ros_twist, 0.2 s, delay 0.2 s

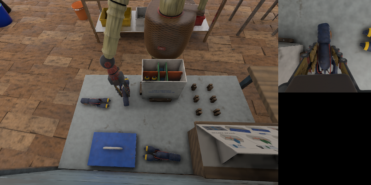R 595 -158 40, 15 29 -94, 40 -89 -21, 42. Base. Camera 951 100 821, -44 -18 -88, -32 95 -4

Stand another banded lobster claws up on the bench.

twist: {linear: {x: -0.072, y: -0.028, z: 0.046}, angular: {x: -0.63, y: 0.84, z: 0.31}}
gripper: {position: 0.033}
cmd_vel: {linear: {x: 0.000, y: 0.000}, angular: {z: 0.00}}
